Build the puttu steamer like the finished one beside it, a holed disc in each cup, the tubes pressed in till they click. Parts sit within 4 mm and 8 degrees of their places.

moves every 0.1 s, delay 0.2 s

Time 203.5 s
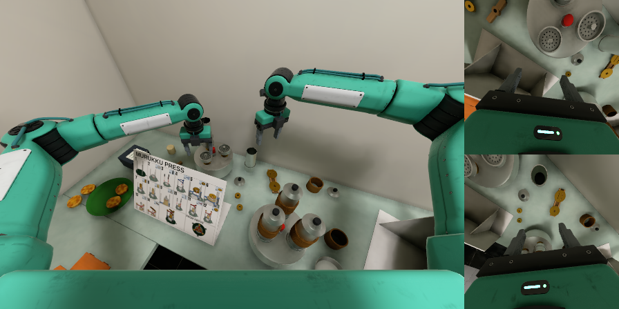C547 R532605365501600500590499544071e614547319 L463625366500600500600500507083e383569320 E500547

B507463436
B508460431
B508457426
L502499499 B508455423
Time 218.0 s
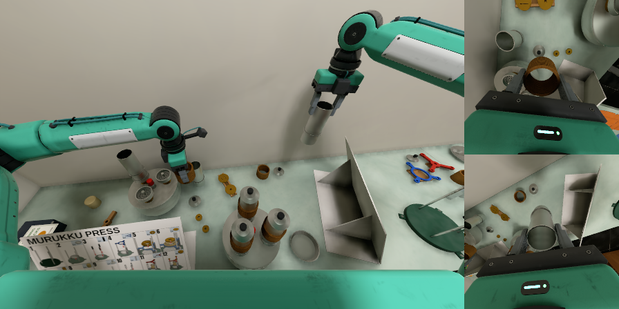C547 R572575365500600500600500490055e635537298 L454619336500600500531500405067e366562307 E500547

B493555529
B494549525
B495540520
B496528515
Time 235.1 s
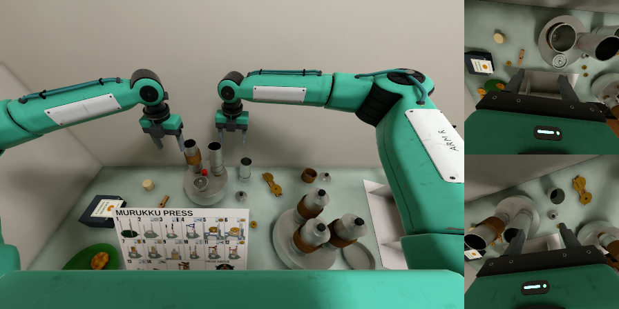C547 R503610366500600500599500489073e588546330 L448601351500600500599500490071e366553307 E500547

R551519503500501500504 L543501512e537499528
R551520503 L544501512e539496526
R551520502 L544500513
R551519502 L543500513
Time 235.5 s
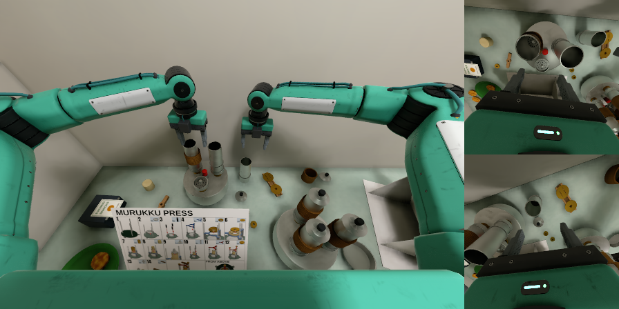C547 R525618368500600500599500488077e607550323 L467602357500600500599500490071e382552319 E500547

R550519503500499500503e529510482 L542501512
R550519503e526508482 L542502512
R550519503 L542503512
R550519503 L541508512
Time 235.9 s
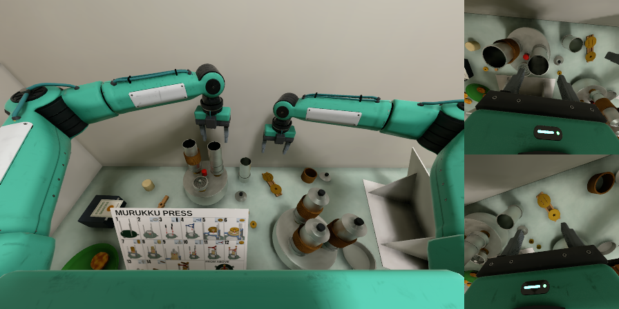C547 R545626369500600500599500489080e618554316 L483602363500600500599500490071e395551326 E500547

R550519503500501499503 L539513512
R549520503e519508482 L536520511501501499500e539509509
R548520503e517508483 L531526509
R547520503e515508484 L524533507
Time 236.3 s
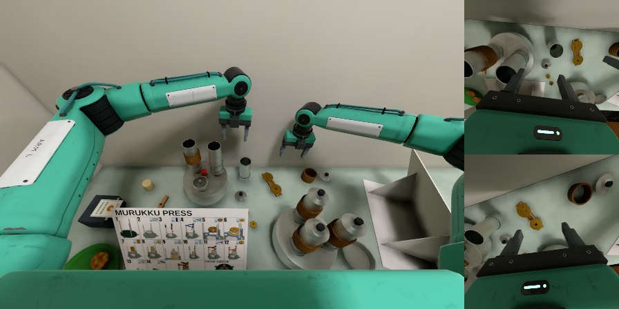C547 R570637371500600500599500489083e631559304 L503608369500600500599500489071e418555333 E500547

R547523502500500500500e512510485 L518538505
R544526503e509512488 L511541503e510513501
R540531502e505513493 L505542501e510524500
R529537501 L502539500e507529499
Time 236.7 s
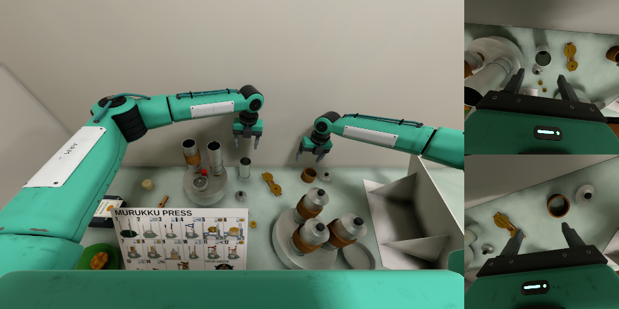C547 R592648373500600500599500489083e638563297 L512625372500600500599500489071e427561335 E500547

R518539501 L500534499
R507530500 L499522499
R501518499 L499513499
R499507499 L499505498
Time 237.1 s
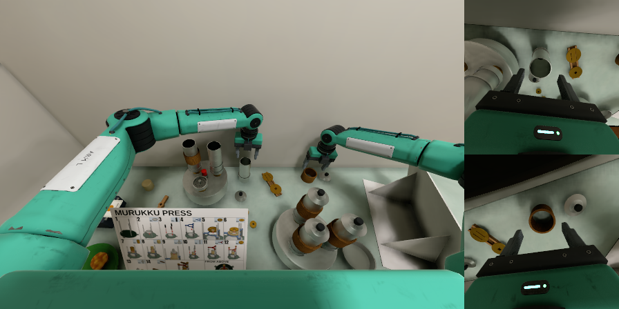C547 R601662374500600499599500489083e638568296 L513639372500600500599500489071e429570334 E500547

R499501499
hold
hold
hold
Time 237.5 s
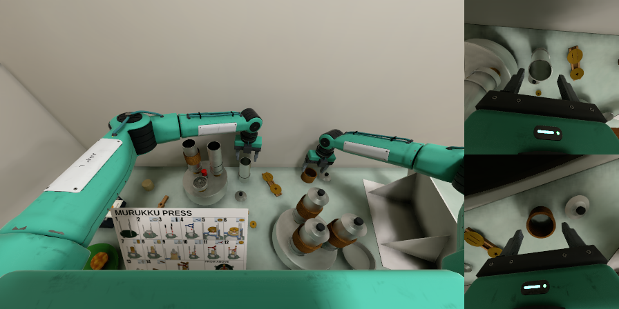C547 R601666374500600500599500489083e637571297 L513642372500600500599500489071e429572334 E500547

hold
hold
R497497499 L498499499
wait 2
R499499499 L499500499
R499504500 L498504500
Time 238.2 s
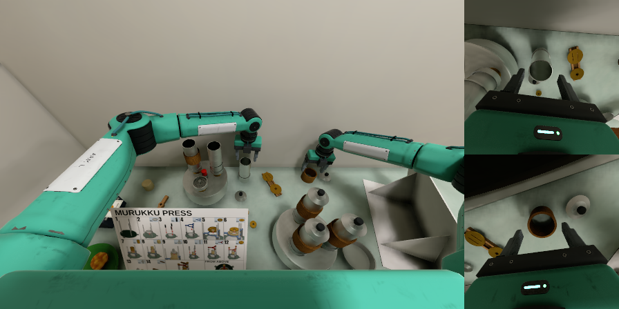C547 R601666374500600500599500489083e637571297 L513642372500600500599500489071e429572334 E500547

R499509500 L497510500
R499516500 L497519500
R499521499 L498525499
R499518499e493508506 L499521498
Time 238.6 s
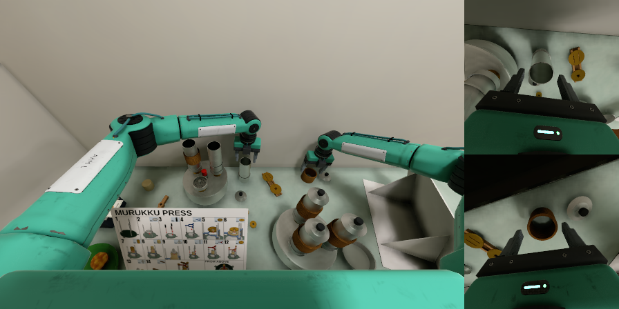C547 R600670374500600500599500489083e636573298 L512647373500600500599500489071e429575334 E500547

R499511499e494504506 L499514499
R499504499 L499506499
hold
hold
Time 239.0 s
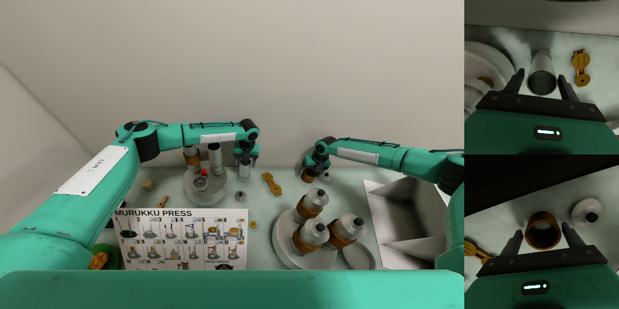C547 R600676374500600500599500489083e634575300 L512654373500600500599500489071e430578333 E500547

R500499499500500500478
hold
hold
hold
R499499498501500500503
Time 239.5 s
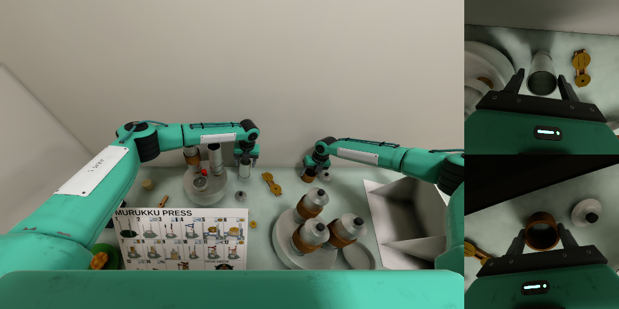C547 R601676374500600500599500489065e634575300 L512654373500600500599500489071e430579333 E500547

hold
hold
hold
L499499499500500500460
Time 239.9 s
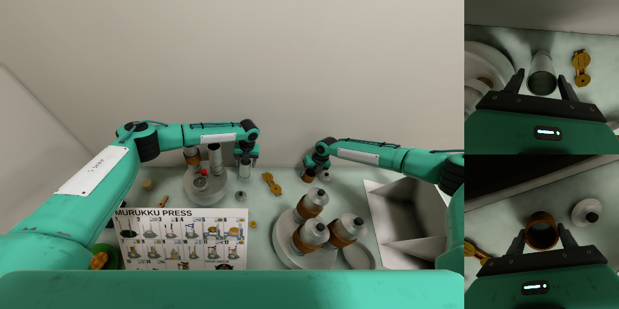C547 R601676374500600501599500489066e635575299 L512654373500600500599500489071e430579333 E500547

L499499499500500500460
L499499498500500500460
L499499498500500500490
R499496499 L499495499500500500490
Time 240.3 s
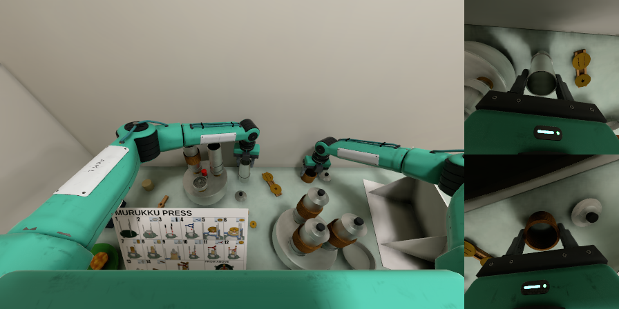C547 R601676374500600501599500489066e635575299 L512654373500600500599500489055e430579333 E500547

R499493499 L499488499500500500490
R499488499 L498475499e499486502
R499481499 L498461499e498478503
R498474499 L499451499e498475503
